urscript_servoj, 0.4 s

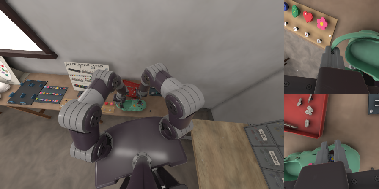R joints -16 17 74 74 26 -3 3, 425 -93 103, 30 6 -95, -21 -97 -12, 14. L joints -26 32 55 77 -49 32 60, 397 127 108, 8 41 -91, -19 -89 -42, 4. Torso joints 811. Base. Head -13 61. Camera 8 -14 889, 47 -11 -88, -23 -97 0
servoj([-0.2711, 0.2911, 1.2954, 1.2928, 0.4454, -0.0513, 0.0488]) # right
rq_move(218) # right
servoj([-0.4520, 0.5540, 0.9613, 1.3491, -0.8594, 0.5629, 1.0468]) # left
rq_move(244) # left
set_torso([0.811])
set_base([0.000, 0.000, 0.0000])
set_head([-0.2276, 1.0632])

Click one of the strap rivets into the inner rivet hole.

servoj([-0.2310, 0.3586, 1.5044, 0.7498, 0.8422, 0.3882, -0.3187]) # right
rq_move(255) # right
servoj([-0.4517, 0.5598, 0.9392, 1.3667, -0.8599, 0.5619, 1.0470]) # left
rq_move(237) # left
set_torso([0.808])
set_base([0.000, 0.000, -0.0002])
